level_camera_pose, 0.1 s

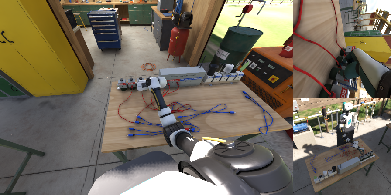R -38 568 597, -9 73 68, -99 0 -14, 2, tips 16 34 124, 16 58 126, 7 45 64, -10 43 57, -22 41 52. Base. Head -22 48. Camera 635, 0 75 66, 100 0 0
R490642399491573568401500486002t500500500i500500500m500500500r500500500l500500500 B500500500 E500500

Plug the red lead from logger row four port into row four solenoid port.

R490642400491572569401500486000t501507498i501492498
